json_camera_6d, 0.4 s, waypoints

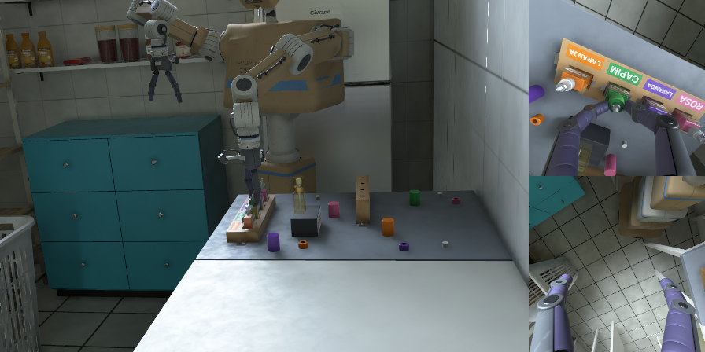R -350 -275 2083, 8 96 27, 78 11 -62, 126, tips 0 -74 146, 0 74 147. L -29 62 1633, 8 96 28, -27 -25 93, 18, tips 0 17 145, 0 -18 145. Base. Camera 581, -7 -96 -27
{"right": {"position": [-0.350, -0.275, 2.083], "rotation": [0.623, -0.258, 0.739, 0.779, 0.113, -0.617], "gripper": 0.126, "thumb": [0.000, -0.074, 0.146], "index": [0.000, 0.074, 0.147]}, "left": {"position": [-0.029, 0.062, 1.633], "rotation": [-0.959, 0.147, -0.242, -0.272, -0.246, 0.930], "gripper": 0.018, "thumb": [0.000, 0.017, 0.145], "index": [0.000, -0.018, 0.145]}, "base": [0.000, 0.000, 0.000]}

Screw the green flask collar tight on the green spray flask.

{"right": {"position": [-0.350, -0.275, 2.083], "rotation": [0.623, -0.259, 0.738, 0.779, 0.112, -0.617], "gripper": 0.126, "thumb": [0.000, -0.074, 0.146], "index": [0.000, 0.074, 0.147]}, "left": {"position": [-0.032, 0.063, 1.632], "rotation": [-0.960, 0.142, -0.242, -0.271, -0.246, 0.931], "gripper": 0.024, "thumb": [0.000, 0.021, 0.145], "index": [0.000, -0.021, 0.146]}, "base": [0.000, 0.000, 0.000]}
